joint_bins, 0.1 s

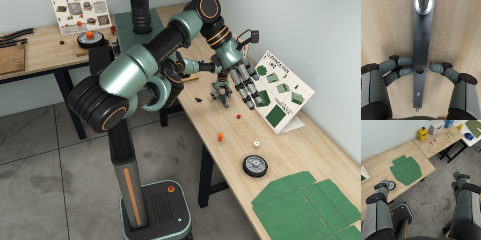R joints 55 138 137 -63 88 -40, 276 -416 1569, 52 -44 -73, -47 -86 19, 126, tips 0 -75 146, 12 74 147, -12 74 147. L joints 25 9 50 9 -74 -5, 534 319 859, 3 0 -100, -100 -2 -3, 30, tips 0 24 129, 12 -23 130, -12 -23 131. Torso joints 926. Base. Camera -57 -917 2032, 18 68 -71, 97 -26 0

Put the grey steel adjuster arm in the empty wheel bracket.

128 128 128 128 128 128 255 128 128 128 128 128 128 128 128 128 128 128 128 128 128 128 51 128 127 128 128 129 128 128 126 128 128 128 128 128
